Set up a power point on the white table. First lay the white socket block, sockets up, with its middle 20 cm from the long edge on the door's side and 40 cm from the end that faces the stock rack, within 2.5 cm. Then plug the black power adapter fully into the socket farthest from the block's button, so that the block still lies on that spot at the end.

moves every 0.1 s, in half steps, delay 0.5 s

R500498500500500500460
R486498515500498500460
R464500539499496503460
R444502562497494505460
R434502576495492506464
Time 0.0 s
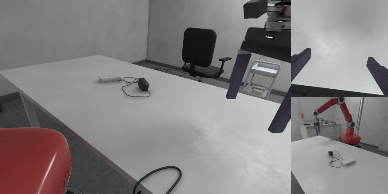C526 R563543330500600500485500599128

R425502582497490505500
R423502583497490505500
R425504582497490505500
R425504582497490503500
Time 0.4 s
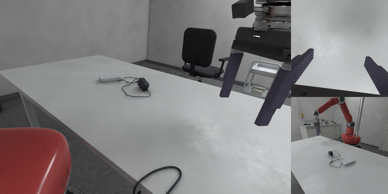C526 R558543336498600500484500599112

R425504582497490503500
R425504582497490503500
R425504582499490503500
R425504582501490502500
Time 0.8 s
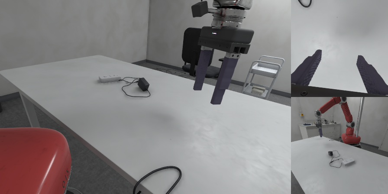C526 R543544353495600496477503597081

R425504582500490500500
R425506582498492501500
R425506582500492500500
R425506582500492500500
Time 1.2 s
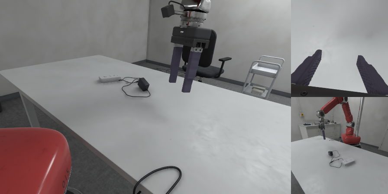C526 R527546371494600493469505595081

R425506582502492499500
R425506582502492499500
R425506582504492499500
R426508584504494499500
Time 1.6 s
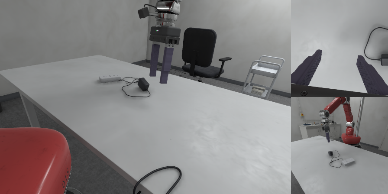C526 R511547388495599491463507593081

R426510584504494499500
R425512582504494499500
R425510582506496498500
R425512582508498498500
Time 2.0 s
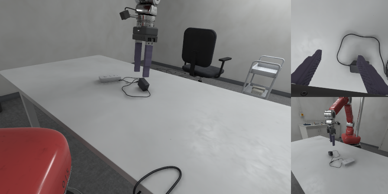C526 R494549406496600491457507590081

R427516582508498498500
R429520579508496499500
R440524567508498499500
R455528550
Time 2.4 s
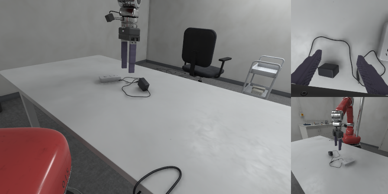C526 R478552424498600493453506588081

R476522529504500501500
R488510510
R498498501
hold
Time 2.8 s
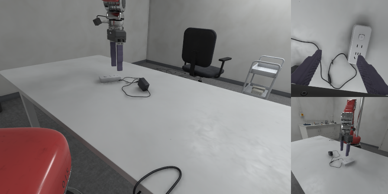C526 R465555439500600497452503588081

hold
hold
hold
R500496500
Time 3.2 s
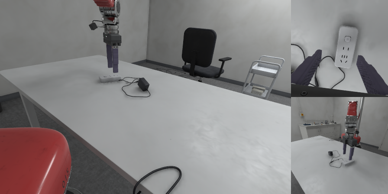C526 R458560446500600500452500588081

hold
R500496500
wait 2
R489514506499500498487
R480534510
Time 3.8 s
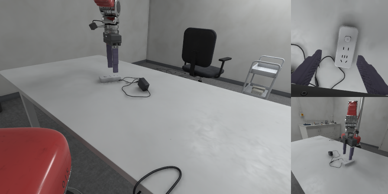C526 R458560446500600500452500588081

R478548509
R485550505
R490548503
R494540502
R498522501
hold
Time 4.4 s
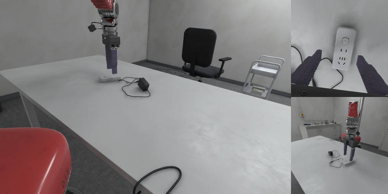C526 R457562447500600500452501588081

hold
R500496500502500499473
hold
hold
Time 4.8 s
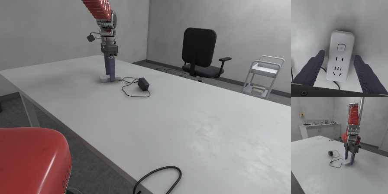C526 R454573448501600499452501588068

hold
hold
hold
hold
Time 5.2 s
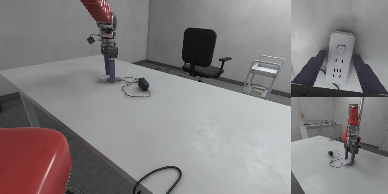C526 R454574448501600500452500588068

hold
R494472500500502500500
R485444499498508501500
R458428494498520501500
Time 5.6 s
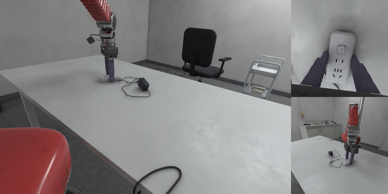C526 R454574448501600500452500588049

R431432488498534501500
R407448485500544500500
R397470484500552500500
R390488484498554501500
R388500485498554501500
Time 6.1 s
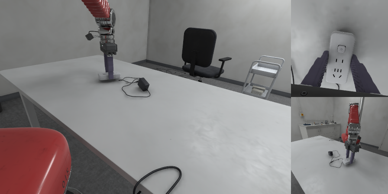C526 R453571448501600500453500588049

R390514484500554500500
R399530486502550499500
R419550488503540501500
R443560491503528501500
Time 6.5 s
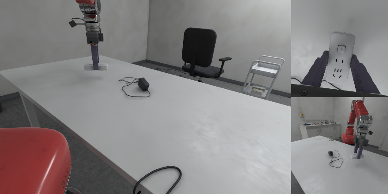C526 R437559446501600499478501598049

R470554497501516502500
R487542500501506502521
R498522501
hold
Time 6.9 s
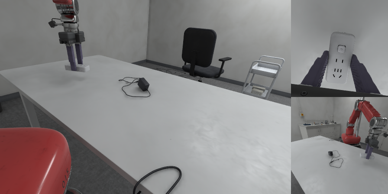C526 R411561442501600498522501597049

hold
hold
hold
hold
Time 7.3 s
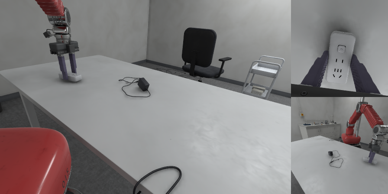C526 R403573441500600499536501593049

hold
hold
hold
R508470498500502500486
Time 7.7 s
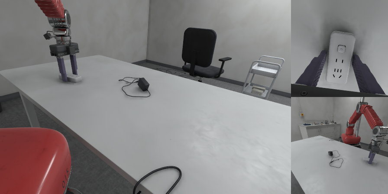C526 R403574441500600499536501593059

R517442495
R541426489499506504500
R564428484498508507500
R583438482497512509500
R590450478497512511500
R597462476499514511500
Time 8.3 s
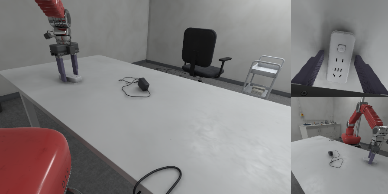C526 R404572440500600499536501593070

R600468477501514510500
R600476477503516510500
R600478477505516509500
R602482476505516509500
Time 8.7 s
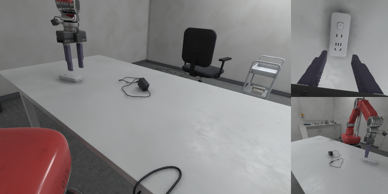C526 R416558438495600499542503591056

R603484476505516509500
R602488476507518508500
R602490478509518508500
R604492478509518508500
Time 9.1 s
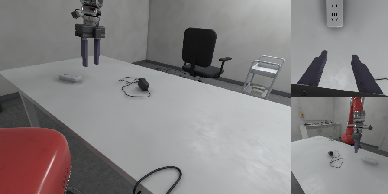C526 R434551433488599500549506587056

R604494478510518505500
R605502479512518505500
R603510480512518505500
R598526486511518503500
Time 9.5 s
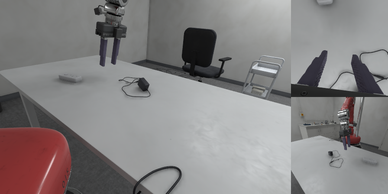C526 R457548429481598507559506580056

R583540491511516501500
R554548500508510499500
R525548505504506501500
R506530506502502499500
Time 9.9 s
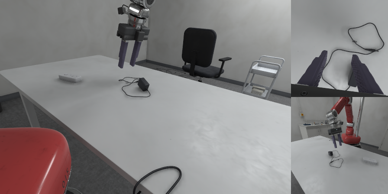C526 R482547423477596518571504571056

hold
hold
hold
hold
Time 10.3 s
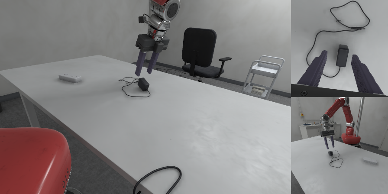C526 R498554421478594527578500563056

R497512505501500502489
R493526513501500504500
R492534513
R492534513501500502500
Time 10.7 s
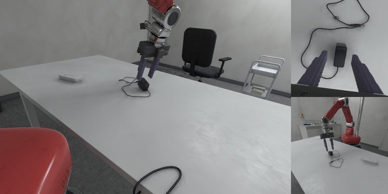C526 R500560422478593529579500562056

R493528511
R494520508
R497508503502500499500
R498502501
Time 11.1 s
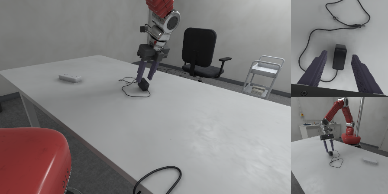C526 R499563424476593529579501562052

hold
R500498500500500500472
hold
hold
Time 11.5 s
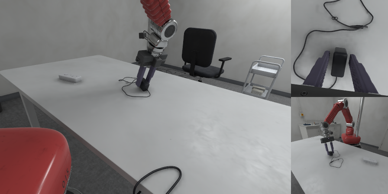C526 R498569426476593529578501562045

hold
hold
hold
hold
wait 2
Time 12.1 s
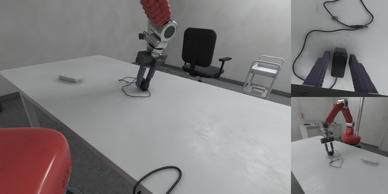C526 R498569426476592530578500562045

hold
R494470500
R488442502498498501500
R468424504496494499500
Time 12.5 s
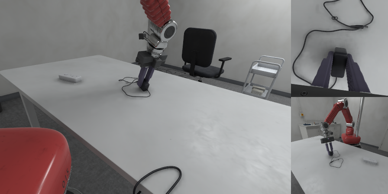C526 R498569426476592530578500562027

R447422506493488498500
R427430508490484495500
R415446510488484495500
R405462511487482493500
R403472512489480491500
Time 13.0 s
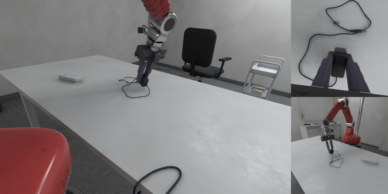C526 R496562426476593529578501563027

R401482512489480491500
R401486512491480490500
R399490513491480490500
R399492513492480488500
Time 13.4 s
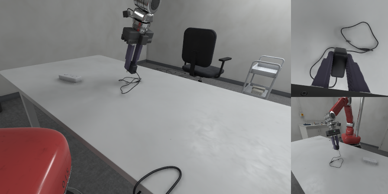C526 R480549428476595519571503571027

R401498512492482488500
R401502512494482487500
R401506512496482487500
R401510512498482486500
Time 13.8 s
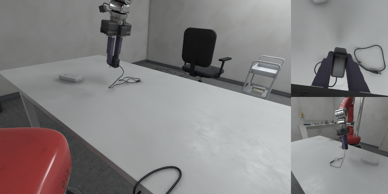C526 R459545430482598508559504580027

R407522512498482488500
R418534511499484490500
R442538508499490492500
R466540505501496496500
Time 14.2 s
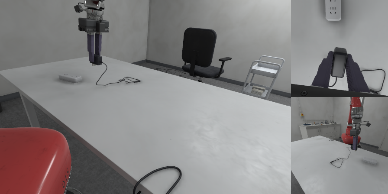C526 R437546433491600501548504588027

R488524502
hold
R500496500
R500498500
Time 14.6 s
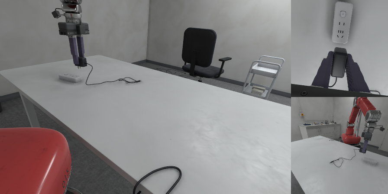C526 R418552435500600499537501593027

hold
hold
R487502504500498500500
R473508508
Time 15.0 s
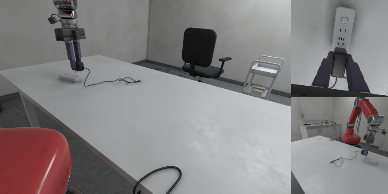C526 R416556436501600499536500593027

R469512510501500502500
R476514510
R485516507503500501500
R492516502
R498514501
R500512500
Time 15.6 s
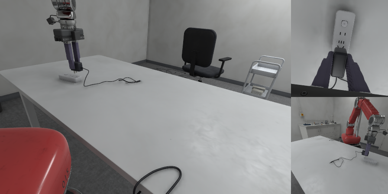C526 R413557437501600499535500594027

R501508502
R501504502500498500500
R503500503
R503502503500496500500
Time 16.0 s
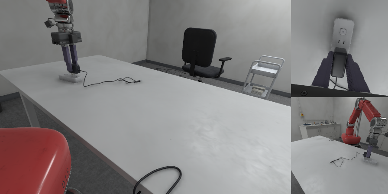C526 R409561438501600500535499594027

hold
hold
hold
R500506500
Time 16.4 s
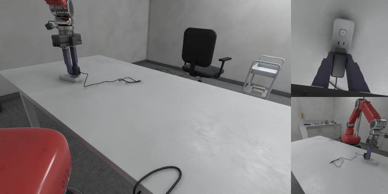C526 R409563438500600500535500594027

R500510500
R500514500
R500518500
R500522500
R499526498
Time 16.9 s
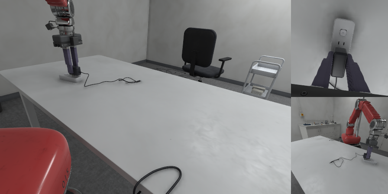C526 R410563439500600500533500594027

R501528497499500498500
R501528497
R501532496
R501536496
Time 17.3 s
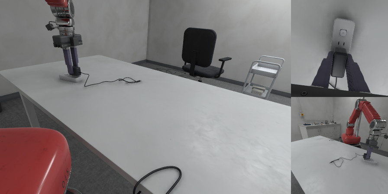C526 R410564439500600500533500594027

R503540495497500499500
R503546495
R503550495
R500498500500500500500
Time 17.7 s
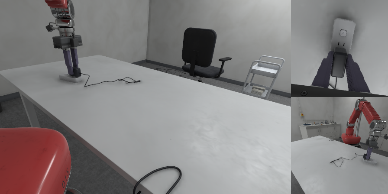C526 R410565439500600500533500594027

R501498497499500496500
hold
hold
hold
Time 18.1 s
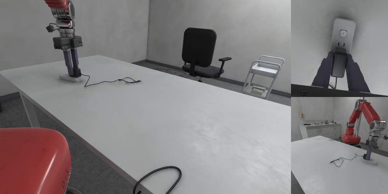C526 R410566439500600500533500594027

hold
R499498498500500500521
R501498497497502499500
R501498497
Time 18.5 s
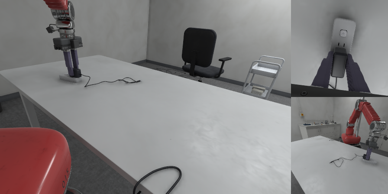C526 R410566439501600499533500594027

hold
hold
hold
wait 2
R500496500
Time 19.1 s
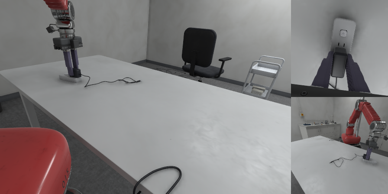C526 R410566438501600499534501594027

R500480500
R498458501
R498434501
R500418500
R500412500
